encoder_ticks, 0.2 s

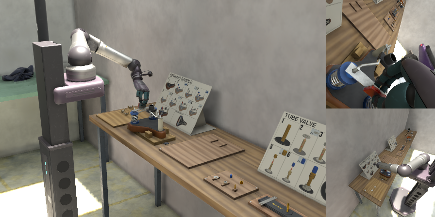R joints -67 82 -60 93 34 63 88, 449 80 149, -22 -8 -97, 2 -100 8, 7, tips 15 35 124, 24 57 125, 6 57 125, -10 43 56, -22 42 51. Torso joints 892. Base. Camera -670 -1841 867, 52 79 -32, 83 -55 -1
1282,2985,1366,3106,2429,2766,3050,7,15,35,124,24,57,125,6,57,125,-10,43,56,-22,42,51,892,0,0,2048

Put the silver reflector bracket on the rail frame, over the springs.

1280,2982,1365,3110,2428,2766,3048,13,15,31,124,23,61,125,6,62,125,-10,43,56,-21,42,51,892,0,0,2048
